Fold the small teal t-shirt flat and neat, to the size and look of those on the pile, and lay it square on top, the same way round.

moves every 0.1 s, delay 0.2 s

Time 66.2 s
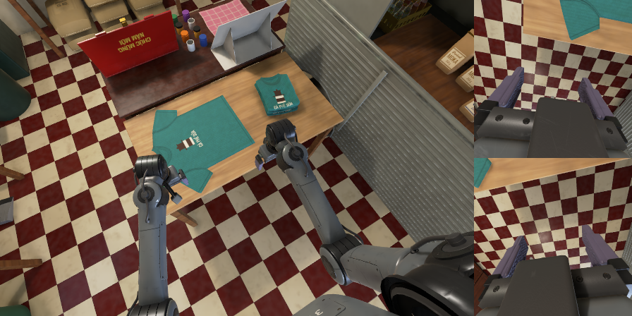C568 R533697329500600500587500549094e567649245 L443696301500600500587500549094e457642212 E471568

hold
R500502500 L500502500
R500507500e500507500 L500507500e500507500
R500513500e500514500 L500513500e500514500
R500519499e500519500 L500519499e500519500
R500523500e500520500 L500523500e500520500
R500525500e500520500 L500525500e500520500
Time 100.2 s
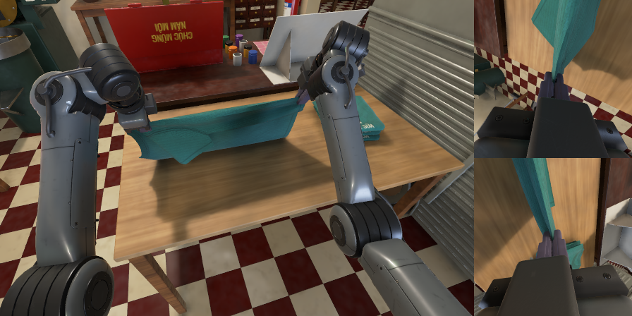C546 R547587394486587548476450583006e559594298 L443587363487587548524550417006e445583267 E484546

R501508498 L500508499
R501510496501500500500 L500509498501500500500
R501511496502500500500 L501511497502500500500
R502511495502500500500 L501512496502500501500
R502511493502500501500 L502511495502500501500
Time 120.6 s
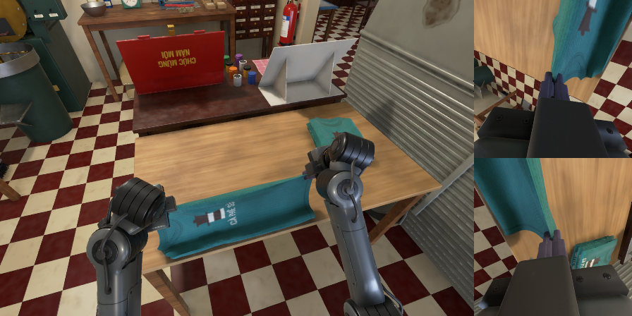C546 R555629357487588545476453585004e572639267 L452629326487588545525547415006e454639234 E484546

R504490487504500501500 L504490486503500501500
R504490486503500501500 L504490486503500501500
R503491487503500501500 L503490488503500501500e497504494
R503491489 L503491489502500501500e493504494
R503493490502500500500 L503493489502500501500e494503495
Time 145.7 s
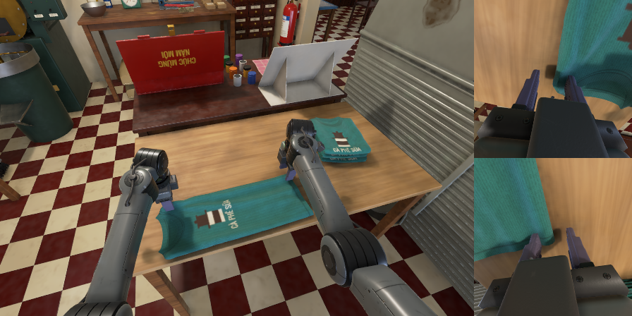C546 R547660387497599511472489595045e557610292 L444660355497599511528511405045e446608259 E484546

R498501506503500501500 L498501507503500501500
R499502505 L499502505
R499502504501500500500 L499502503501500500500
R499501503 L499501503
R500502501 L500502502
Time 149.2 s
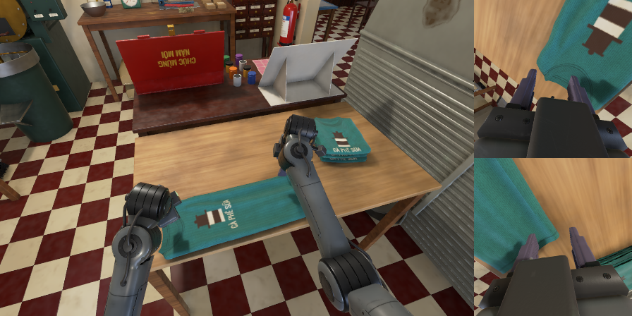C546 R538645380495597525506475597055e557621284 L453644336490587548555545429055e444640232 E484546

R489502496497510501503e496495502 L510501487506491496503
R489502496496510501500 L511501488506491496500
R489502495496510502500 L511501490506491496500
R489501496497510502500 L510501491506491496500
R489502496497510502505 L510501492506492496505
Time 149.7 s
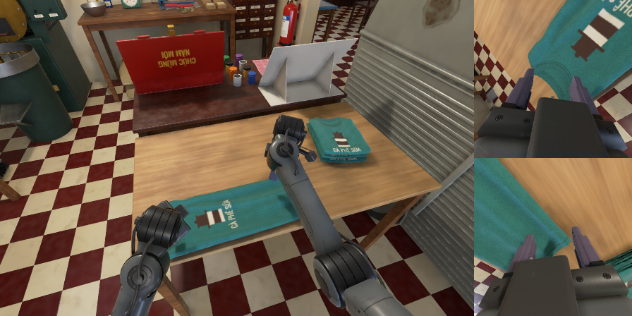C546 R532646378496598520525482595063e554618286 L458644329487582556569548446063e437643225 E484546

R488502495497510502500 L511501493506492496500
R488502495497510502500 L510501494506491496500
R488502496497510501500 L510501496506491496500
R488503496497510501500 L509501497506491496500
R488502496497510501500 L510501498506492495500
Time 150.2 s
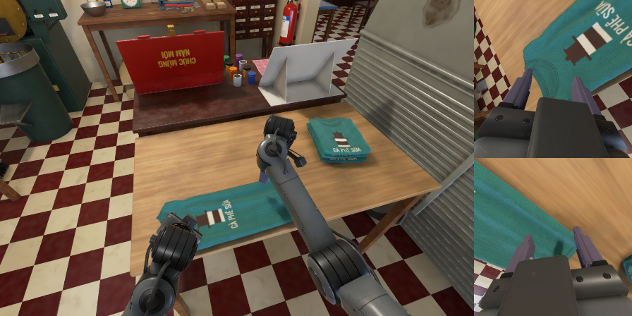C546 R526647375497599515544488589068e550616287 L464645325483576562581547465068e426641224 E484546

R488502495498510501503 L511502499505494494503
R488502495498510501500 L512503499505494494500
R489504495498510500500 L513503499505493493500
R488503496498510500500 L514503501506493493500
R487503496498511500500 L515504501506494493500
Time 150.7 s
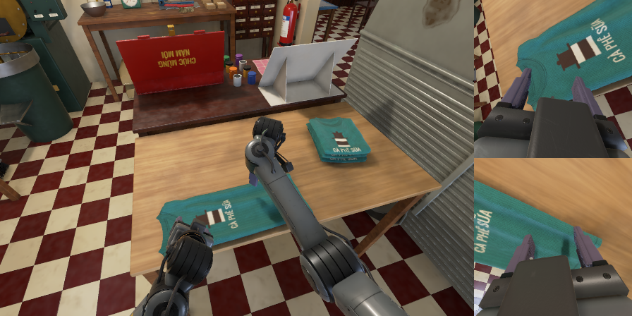C546 R519649373498599511561493579071e546613287 L470646325481571568589541482071e421637227 E484546

R487503496498511500500 L516503501505494494500
R488504495498510500500 L517504502505494494500
R488503495498510500500 L518505503506493493500
R487503495499510500500 L519505502506493493500
R487504495499510501500 L519505503505494493500
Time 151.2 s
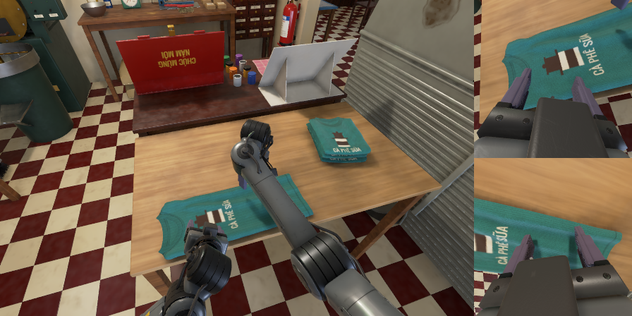C546 R512651370500600507576495565071e541610287 L480649326481565573595530498071e419630234 E484546

R487505495498510501500 L519506503505494493500
R487504495498510500500 L521506503505494494500
R486504495498510500500 L521505505506493494500
R487504495498510500500 L521506505506493493500
R487504495498510500500 L521506505505494493500
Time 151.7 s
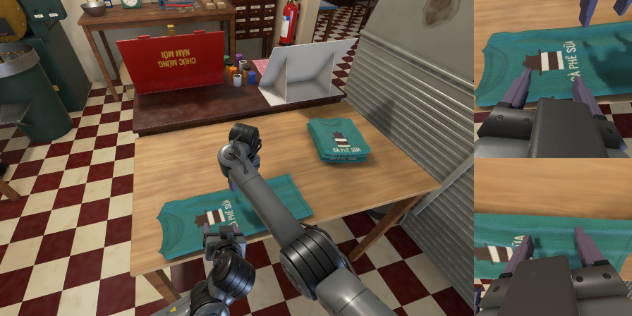C546 R504653367500600504587498549071e534606287 L491652328479560577598517513071e425624244 E484546

R487504495498510500500 L521506505505494494500
R487505495498509500500 L520506505505494494500
R490504496499508500500 L517506504504495495500
R492503497499506501500 L514504503503496496500e520501503
R494502498499504501500 L510503502502498497500
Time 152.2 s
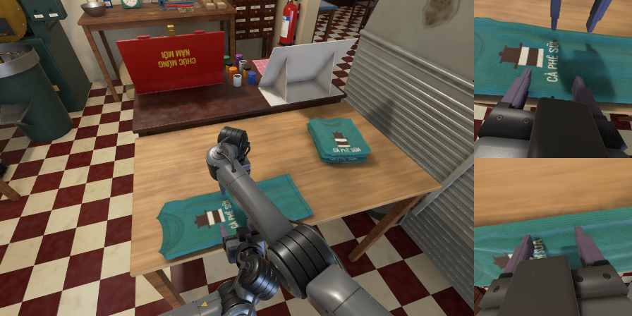C546 R498656364501600501595499532071e528600286 L502655330477555580597504526071e436621250 E484546

R495501498500503500500 L508503502501499498500
L503501502501499499500
hold
L500500500
hold
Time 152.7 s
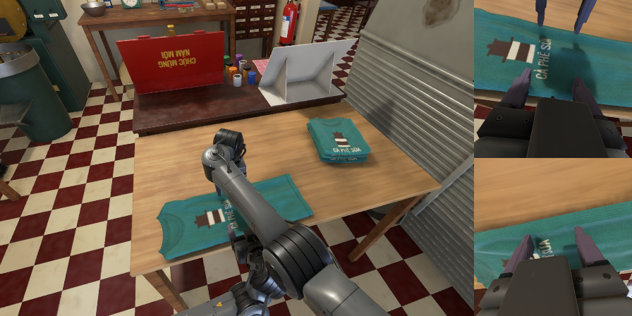C546 R495656364500600500596500528071e527599286 L505656331476553581596500528071e441622250 E484546

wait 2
R500503500 L500502500
R500507501 L500504500
R500510500 L500506500
R500511500 L500507500
R500511501 L500507500
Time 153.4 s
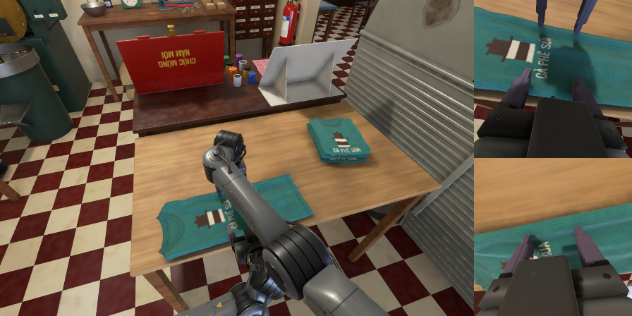C546 R496659364500600500596500528071e527600285 L505658332476553581596500528071e442623249 E484546

R500509501 L500506500500500501497
R500507500500500501497 L500505500
R500506500 L500504501
R500504500 L500503500500500499496
R500503500500500500496 L500503500500500500509
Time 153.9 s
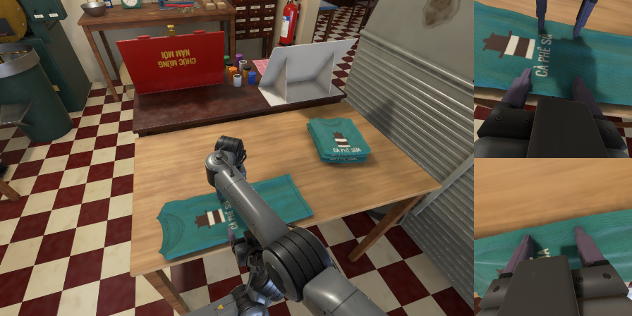C546 R496664364499600500596501528071e527601285 L505661332476553581596501528071e443624249 E484546

R500503500500500499510
R501503499500500500503
L499503499
hold
hold
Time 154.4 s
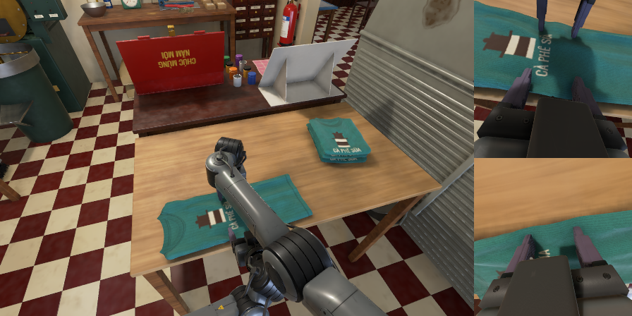C546 R495664364500600500596500528067e527601285 L505661332476553582596500528070e443624249 E484546

hold
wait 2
R500503499499501500495 L499503499499500500495
R500503499499501500490 L499502499499500500490
R500502498500500500500
hold
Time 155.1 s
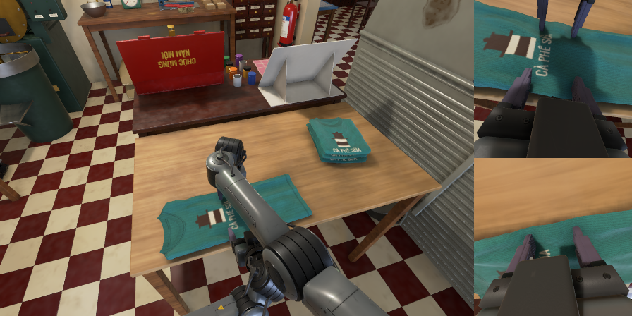C546 R495664364500600500596500527060e527600285 L505661332476553582596500528070e443624248 E484546

R500503498
hold
R500503498499500500495 L499502499500500500495
hold
R500503498500500500500
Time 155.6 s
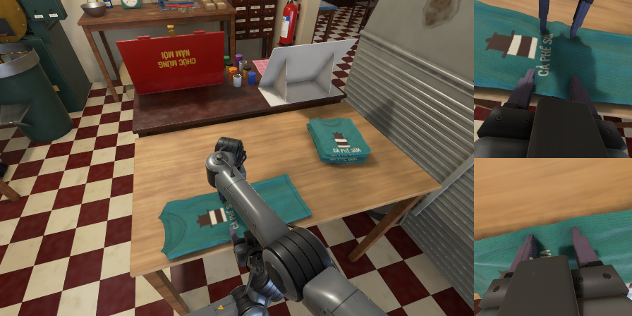C546 R495664364500600500596500528055e527600285 L505661332476552582596500528055e442624248 E484546

hold
R500503498500500500495 L499502499499500500495
hold
hold
hold
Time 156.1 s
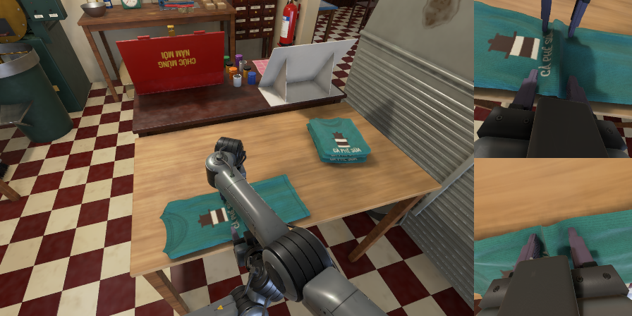C546 R495664364500600500596500528050e527601285 L505661332476553582596500528050e442624248 E484546

R501503498499500500495 L500502499500500500495
hold
hold
hold
R500503499500500500495 L499502499499500500495
hold
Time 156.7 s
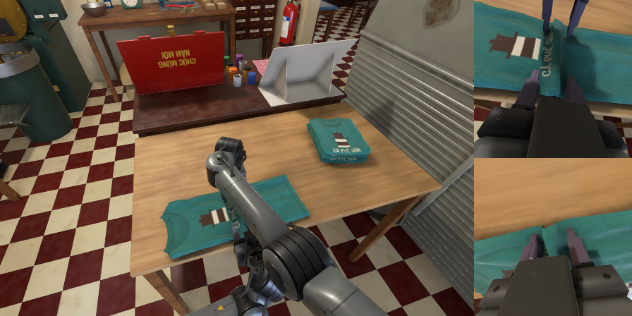C546 R495664364500600500596500528045e527600285 L505661332476552582596500528045e442624248 E484546

hold
hold
R501503498500500500495 L500502499499500500495
hold
hold
L500502498500500500500
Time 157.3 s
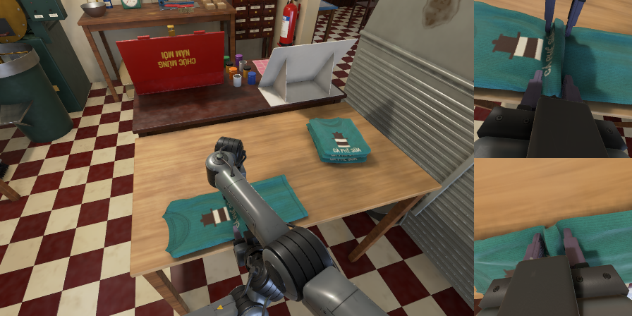C546 R495664364500600500596500528036e527601285 L505661332476553581596500528036e442624248 E484546

R500503498499501500495 L499503498500500500495
hold
R500503498500500500500 L500502499
hold
R500503498500500500495 L499502499499500500495
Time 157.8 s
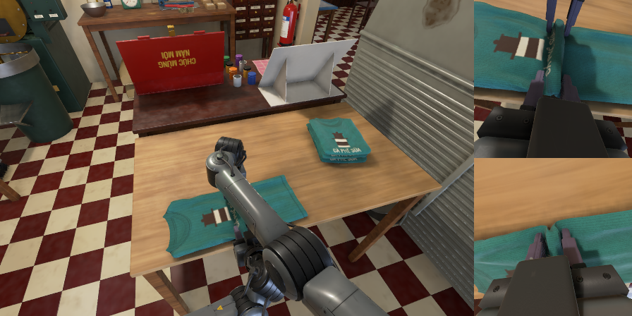C546 R495664364500600500596500527031e527600285 L505661332476553582596500528031e442624248 E484546

hold
hold
hold
R501503498499500500494 L500503499500500500495
hold
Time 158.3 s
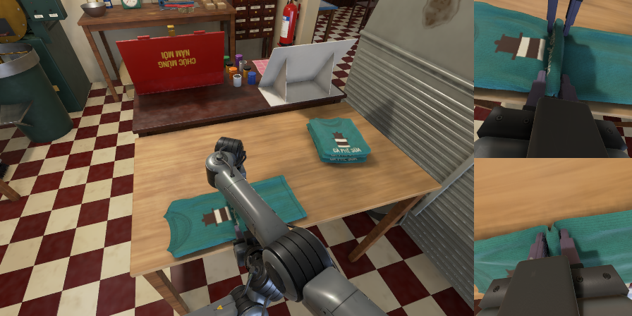C546 R495664364500600500596500528026e527601285 L505661332476553582596500528026e442624248 E484546

L500502498
hold
R500503498500500500495 L499502499499500500495
hold
hold
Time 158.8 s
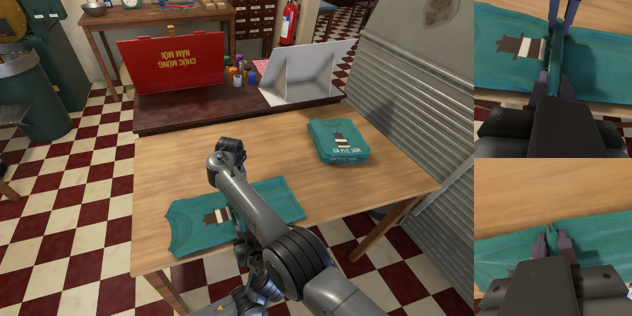C546 R495664364500600500596500528017e527601285 L505661332476553582596500528017e442624248 E484546

hold
R501503498500500500492 L500503498500500500492
R501503498500500500492 L500503498500500500492
R501503498499500500495 L500502498499500500495
R501503498499500500495 L500502499499499500495
R501503499500500500495 L500503499499499500495
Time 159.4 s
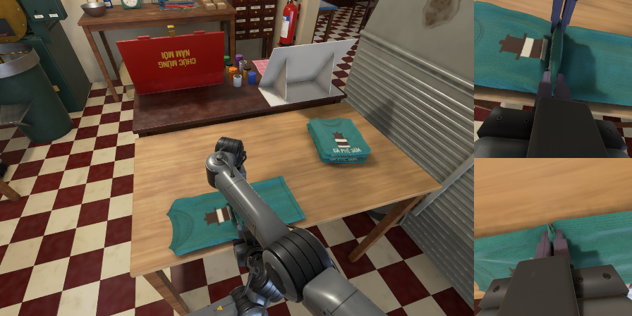C546 R495664364500600500596500528009e527601285 L505661332477552582596500528010e442624248 E484546

L500503498
R501503498
hold
hold
hold
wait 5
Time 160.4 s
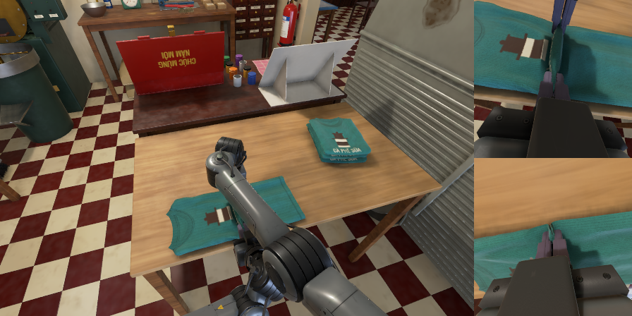C546 R495664364499600500596501528007e527601285 L505661332476553581596500528007e443624248 E484546

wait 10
R501502498 L500502498
R501500498e499494501 L500499498
R501495498e499488501 L500495498e499493499
R500488499e500485501 L500489499e499488499
R500483500e500482500 L500484500e499483499
R500479501e500479500 L500479500e499479500
R500476501e500478500 L500475500e499478501
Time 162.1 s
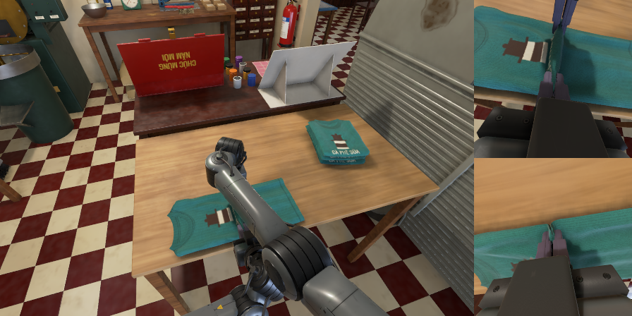C546 R496664364500600500596500528007e527600285 L505661332476553581596500528007e442624248 E484546

R500475500e500479501 L500475500e499478501
R500476500e500480500 L500477500e499479501
R500480500e501481500 L500481500e500481500
R500482500e500481500 L500482500e500481500
R500482500e500481500 L500482500e500481500
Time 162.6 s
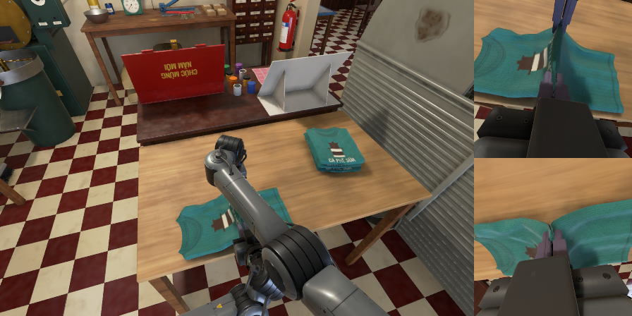C546 R496662364500600500596500528007e527599285 L505660332476553581596500528007e442623249 E484546

R499480500e500481500 L500480500e500481500
R500481500e500481500 L500481500e500481500
R500482500e500481500 L500482500e500481499
R500481500e501480500 L500481500e500480500
R500480500e500480500 L500480500e500480500
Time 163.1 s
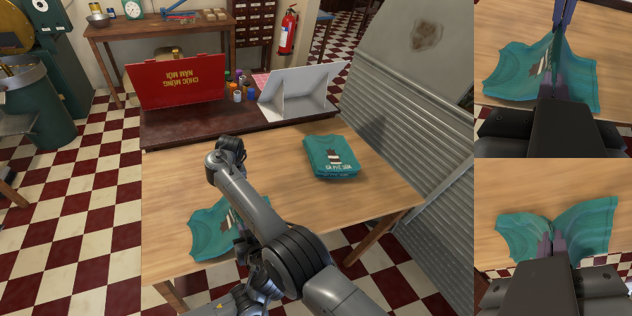C546 R496663364500600500596500528007e527599285 L505660332476553581596500528007e442623249 E484546

R500481500e500481500 L500481501e501481500
R500481500e500481500 L500481500e500481500
R500481500e500481500 L500481500e500481500
R500480500e500481500 L500481500e500481500
R500482500e500481500 L500482500e500481500
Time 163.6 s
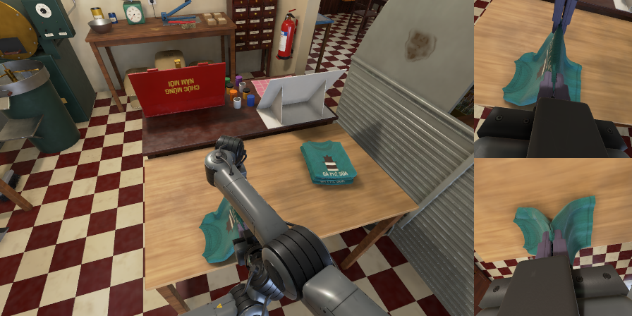C546 R496663364500600500596500528007e527599285 L505660332476553581596500528007e442623249 E484546

R500482500e501481500 L500481500e500481500
R500480500e500481500 L500480500e500480500
R500480500e500480500 L500481500e500481500
R500481500e500481500 L500481500e500481500
R500482500e501481500 L500481500e500481500
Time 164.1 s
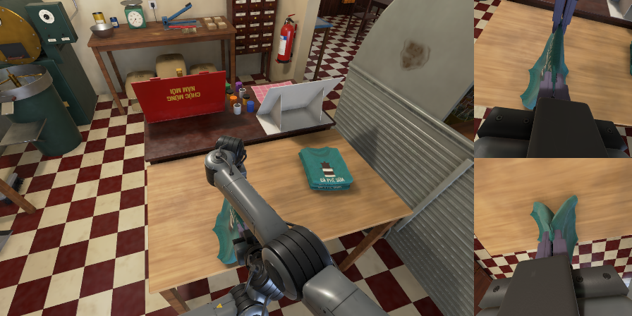C546 R496663364500600500596500528007e527599285 L505660332476553581596500528007e442623249 E484546

R500481500e501481500 L500481500e500480500
R500482500e500480500 L500482500e501481499
R500485500e500480500 L500485500e501482498
R500489500e500485500 L500489500e501486498
R500494500e500492500 L500494500e500492499
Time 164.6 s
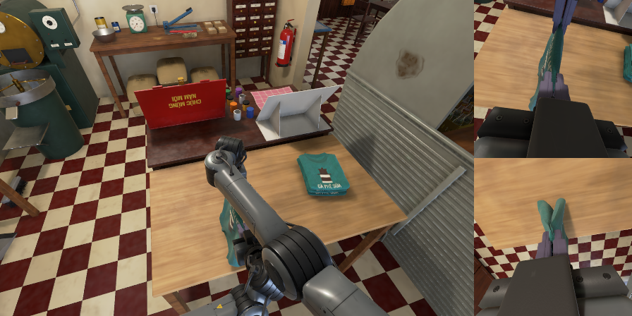C546 R496664364500600500596500528007e527600285 L505661332476553581596500528007e442624248 E484546

Re500498500 Le500498500
hold
hold
hold
hold
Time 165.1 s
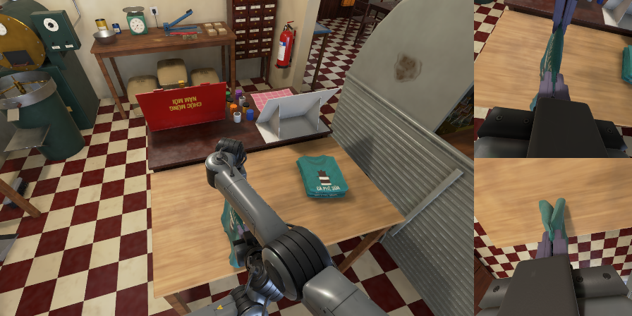C546 R496665364500600500596500528007e527600285 L505662332476553581596500528007e442624248 E484546

hold
hold
hold
hold
hold
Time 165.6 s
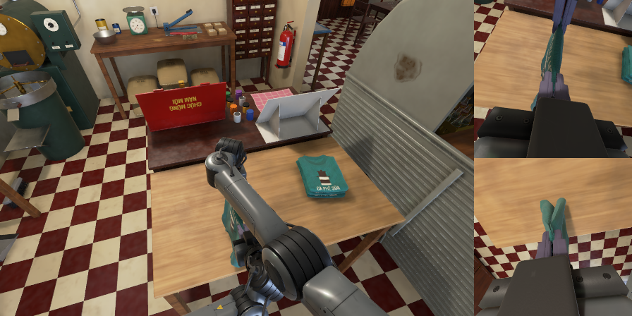C546 R496665364500600500596500528007e527600285 L505662332476553581596500528007e442624248 E484546

hold
hold
hold
hold
hold
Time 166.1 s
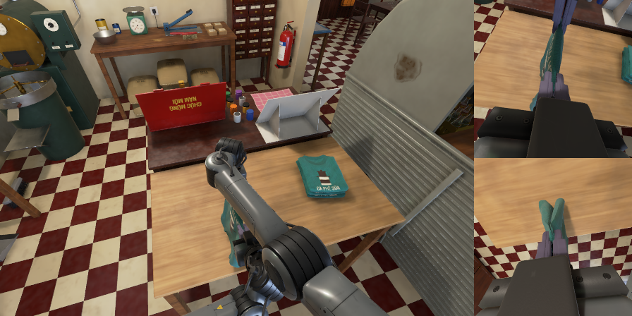C546 R496665364500600500596500528007e527600285 L505662332476553581596500528007e442624248 E484546

hold
hold
Re503506499
Re506514497
Re509518497
Re510518497
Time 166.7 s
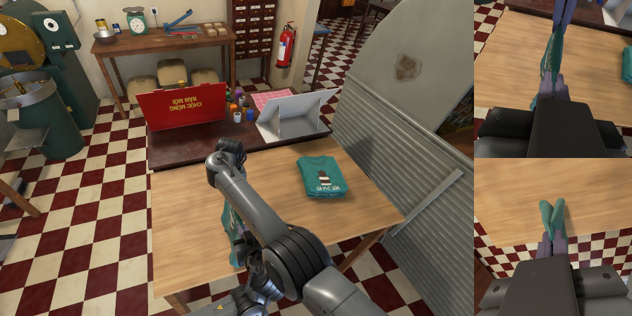C546 R496665364500600500596500528007e528603285 L505662332476553581596500529007e442624248 E484546

Re509515497
Re509513498
Re507510498
R500500500500501500500 L499500500500502500500
R500500500500503500500e502502500 L498499499500503501500
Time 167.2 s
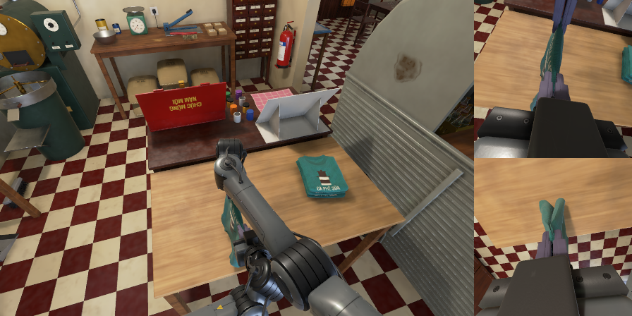C546 R496665364500600500596500528007e533611283 L505662332476553581596500528007e442624248 E484546

R500500500500505500500e502502501 L496500499500504501500
R502500501500506500500 L495500500500506500500
R502499501500507501500 L493500499500507500500
R502499501500508501500 L491500499500508500500
R503500501499510501500 L491500500500510501500
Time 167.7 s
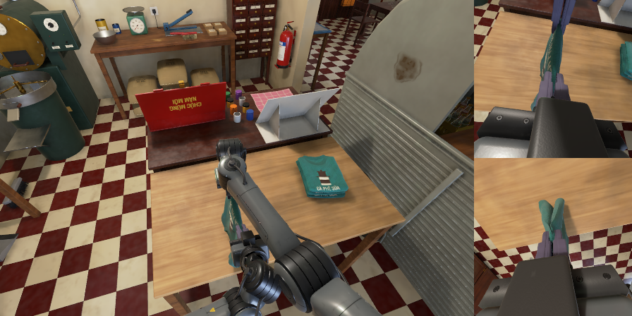C546 R496665364500600500598500520007e533611283 L503661331482553583598501521007e436627245 E484546

R503500501500511501500 L490500500500512501500
R502500501500512501500 L489499500500512501500
R502500500500513501500 L488500500500512501500
R502499501500513501500 L488500502501513501500
R503500501500512501500 L488500502501513502500
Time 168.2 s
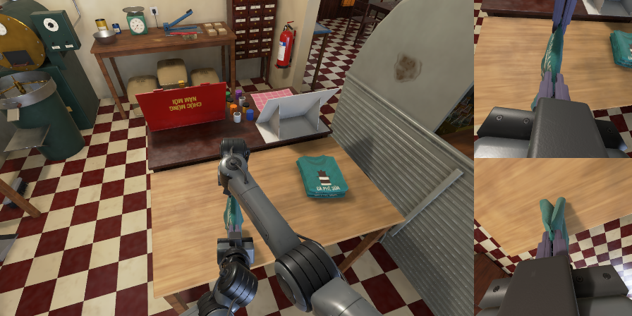C546 R498665365498600500600502499007e533611283 L498661331499554584600502500007e424634233 E484546

R502500501500512502500 L488500503500513502500
R502500501501512502500 L488499503500512502500
R502500501501512502500 L488500503501512502500
R502500500501512502500 L489500504501512502500
R502499500501512503500 L489500504500512503500
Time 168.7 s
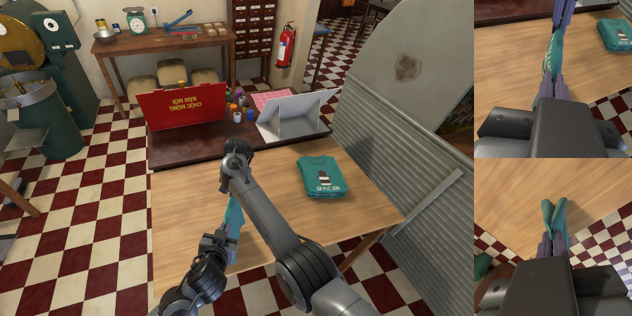C546 R499664365495600501597505476007e534612283 L491661332517553583597506477007e415636224 E484546

R502499500501512503500 L489500505501512503500
R501500500501512502500 L489500505501512502500
R500500499501511502500 L489500505501512502500
R500500499501511503500 L490499506501511502500e487487505
R500500500501511503500 L490499506501511503500
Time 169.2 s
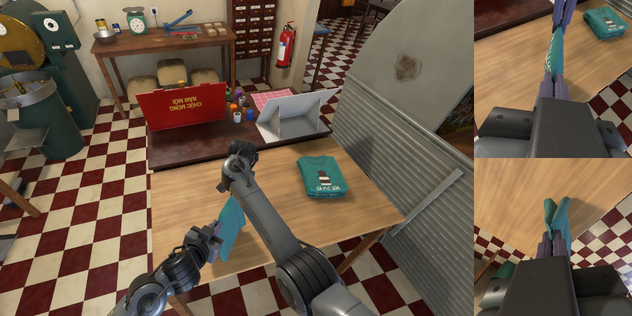C546 R500664365491599505589511455007e534615281 L485661335533553578589511456007e408633223 E484546

R500500500502511502500 L490500506502511503500
R500500499503511503500 L490500506502511503500
R500500499503511504500 L490500506503511503500
R499500500503510504500 L490500507503511504500
R498500500503510504500 L490500508503510504500
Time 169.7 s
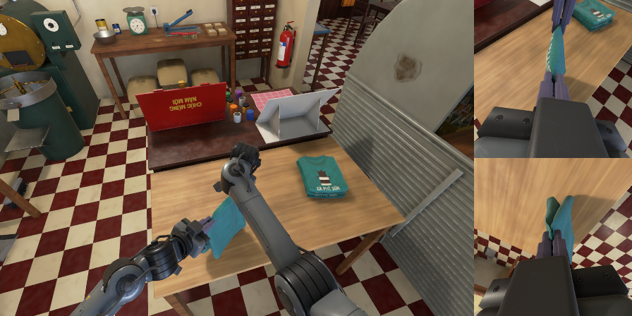C546 R500665365487598511576518438007e534619278 L479661338546552572577517439007e403626226 E484546

R498501500504511504500 L490500509504510504500
R499500501505510504500 L491500508505511505500
R498500501505510504500 L491500509506510505500
R497500501506510504500 L491501509506510505500
R497501501507510505500 L491500509506510505500
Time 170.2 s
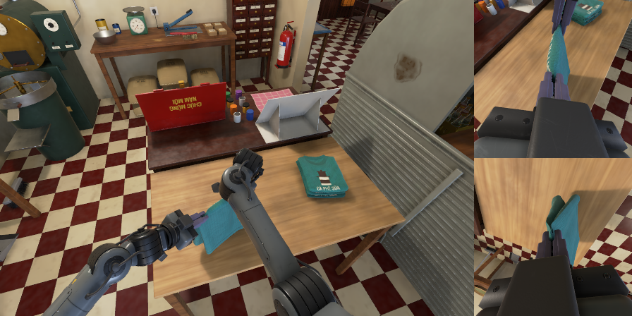C546 R499665365482596522561528426007e532623273 L474661343555551566561529427007e401621230 E484546

R497501502507510505500e494512483 L491500510507510504500
R497500502507509504500 L491501511507509504500
R497500502508509504500e495512482 L491501511508509505500
R497500501506507503500 L492500510508509505500
Re506509494 L495500506505506503500
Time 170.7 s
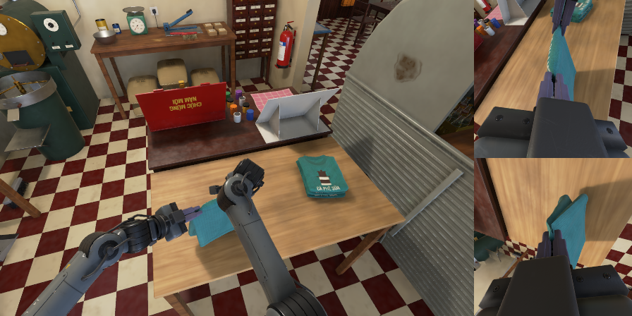C546 R497665366479590538544543421007e528629264 L469662348563548562544543421007e402616235 E484546

Re515510499
R501500501e518511499
Re516510499
Re515509499
R500500500e514508499
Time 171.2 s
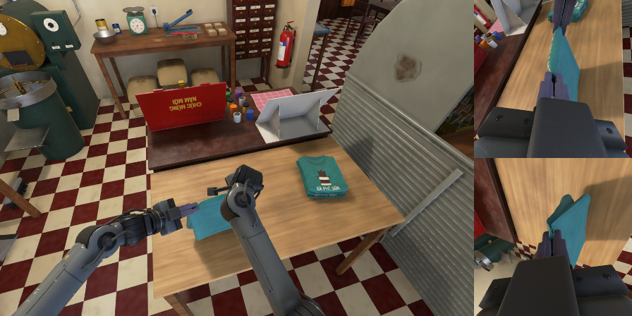C546 R497665366480589542540546421007e535634262 L467662351565546560537550421007e402615237 E484546

Re513506499
Re512505499
R500500500501501501500e511505499 L499500501501501500500
R498500501504503503500e510507496 L496501504504504502500
R497500502507506504500 L494501508507507503500
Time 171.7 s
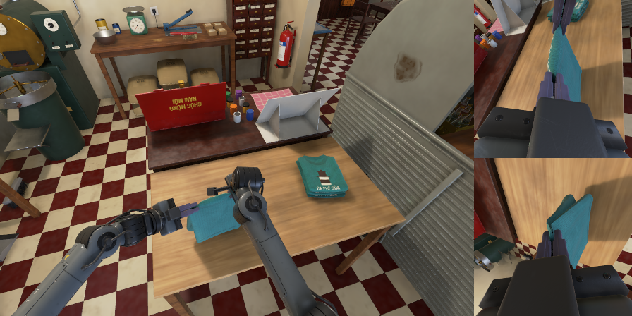C546 R497665366480589542540546421007e543638263 L467662351565546560537550421007e402615237 E484546

R496501502508507503500 L493500510507507503500
R496501502507507503500 L494500508507506503500
R497500502506506503500 L495500507506505502500
R498500501505504502500 L496501506505504502500
R498500501504503501500 L497500505504503501500
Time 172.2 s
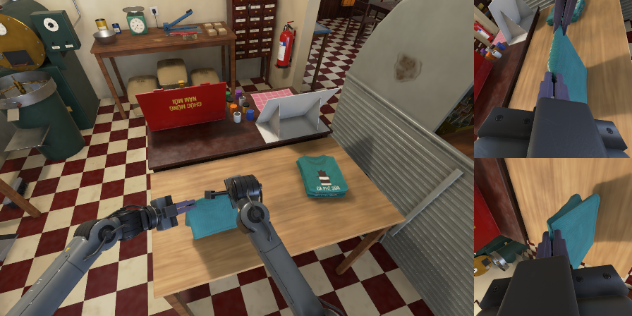C546 R495665367481582554529558423007e546641259 L464663355570543558526560424007e405611242 E484546

R499500501503502501500 L498500503503502501500
hold
R500500500
hold
hold
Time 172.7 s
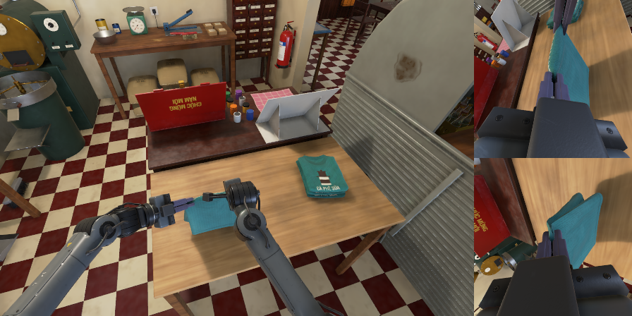C546 R494665367481578559525562426007e547642258 L462663356571541557522565427007e407610244 E484546

hold
L500500500500501500500
hold
hold
hold
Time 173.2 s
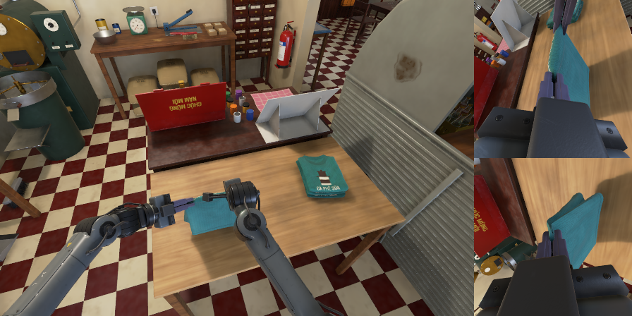C546 R494665367481579559525562426007e547642258 L462663356572541556521564427007e407610244 E484546

hold
hold
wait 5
R500501502 L499502502
R499503503501501501500 L499504503501500500500
R498505505502501501500 L499505504
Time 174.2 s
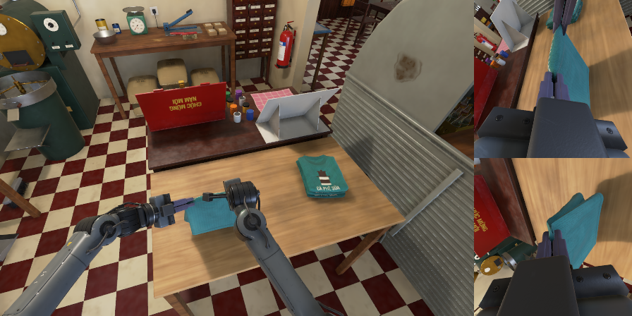C546 R494665367481579559525562426007e547642258 L462663357572541556521564427007e407610244 E484546

R498508505 L498507504502500501500
R499509505502500501500 L498508505
R499509505503500501500 L499510505502500501500
R499511503 L499511504502500501500
R499510501502500501500 L499511502502500501500
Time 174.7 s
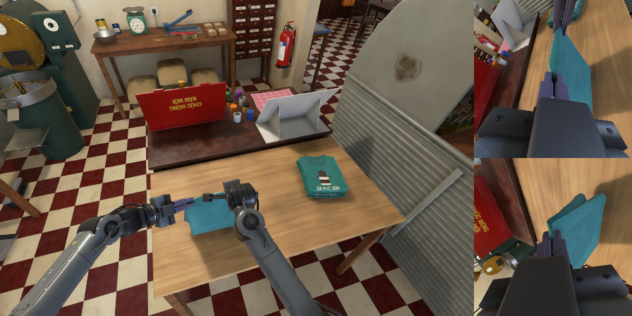C546 R494669370481577561524564427007e546642258 L462666359571540557521566428007e411610247 E484546

R500509499 L500509500
R501508497 L501508497501500500500
R502505493501500500500 L502506493501500500500
R504504489 L503505489
R505505485501500501500 L503505485501500500500
